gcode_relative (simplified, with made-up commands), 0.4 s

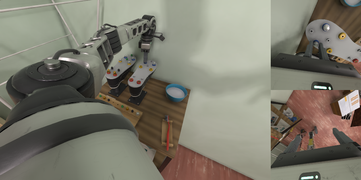R 379 -270 263, 0 0 -100, 0 -100 0, 110. L 482 582 178, 0 0 -100, -69 -72 0, 20. Base. Head 58 44. Camera 84 69 530, 38 61 -69, 85 -53 0

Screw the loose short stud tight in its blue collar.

T2 G91 G1 X0.0 Y0.0 Z0.0 A0.0 B0.0 C0.3 S0.4
